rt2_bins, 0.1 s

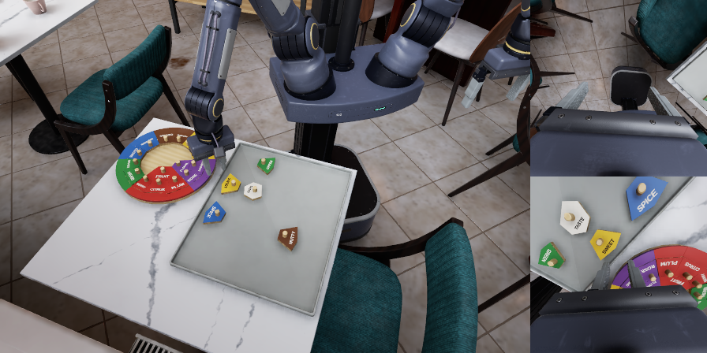R 302 -485 814, 0 0 -100, 24 -97 0, 32. L 418 171 1025, 0 0 -100, 0 -100 0, 110. Base. Camera 944 -488 1532, -62 14 -77, 22 98 0

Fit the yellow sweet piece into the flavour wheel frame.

0 134 136 127 128 128 128 181 128 128 128 128 128 128 0 128 128 128
